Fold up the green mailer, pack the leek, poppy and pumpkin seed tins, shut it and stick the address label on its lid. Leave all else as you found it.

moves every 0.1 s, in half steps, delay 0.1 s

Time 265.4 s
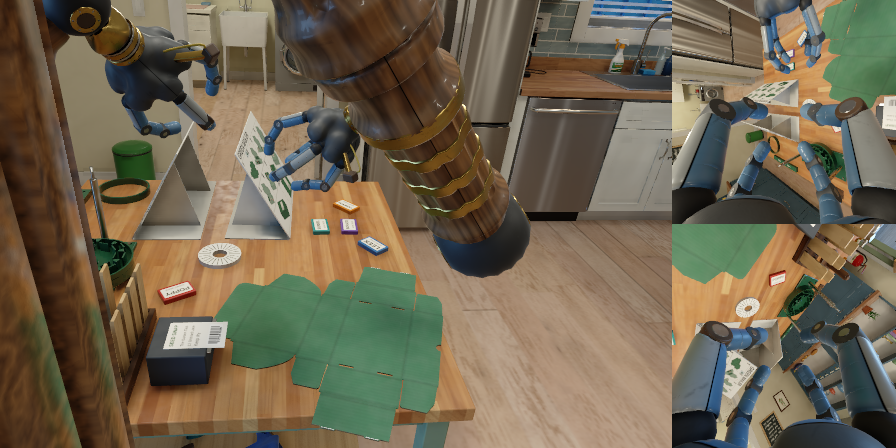C528 R478598493426564521438423517070t500455679i545500679m500545679r455500679e545568376 L439561463525564573570540441070t500545679i544500679m500456679r455500679e337569379

L462528489500498508500e459482501
L463528488498498507500e459482498
L465530487498498507500e460482497
L463530488498498507500e462482495
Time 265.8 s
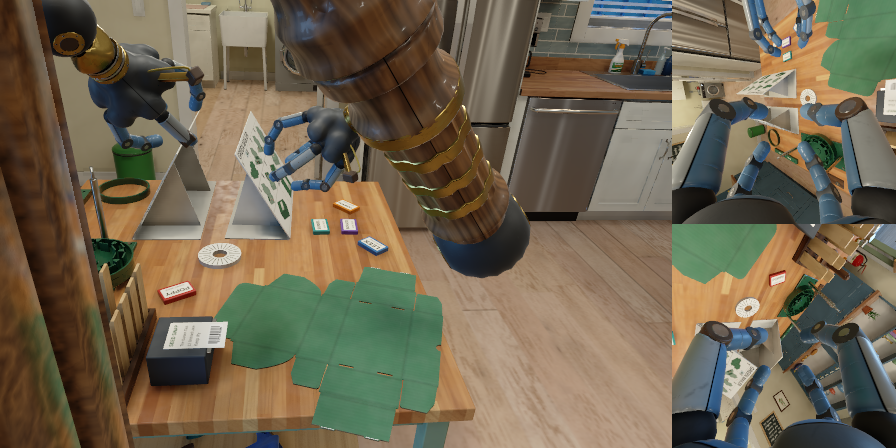C528 R478598493426564521438423517070t500455679i545500679m500545679r455500679e545568376 L431567462521565573568544442070t500545679i544500679m500456679r455500679e328565378

L462530487498498507500e463484494
L463528485497498506500e466486494
L466528485497498506500e469486494
L466528485497498506500e472486494
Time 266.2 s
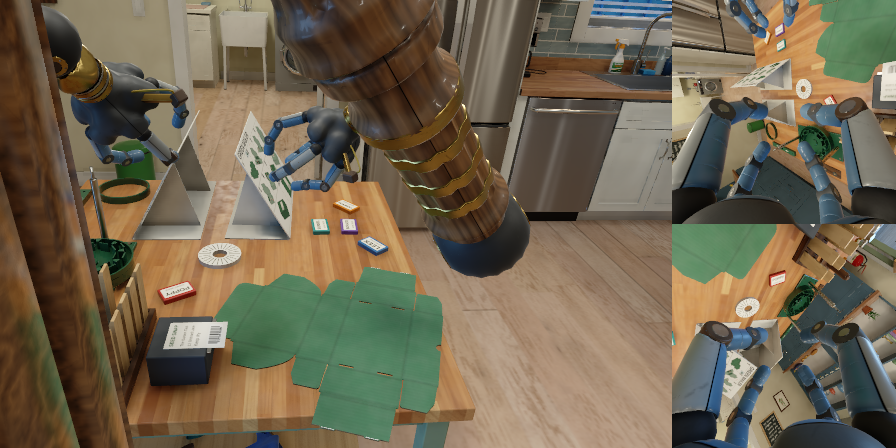C528 R478598493426564521438423517070t500455679i545500679m500545679r455500679e545568376 L423574459516566573567547443070t500545679i544500679m500456679r455500679e319562376

L466526485497498506500e473488493
L469524485497498506500e476490493
L472524485496498504500e479490493
L472522485496498504500e479490493
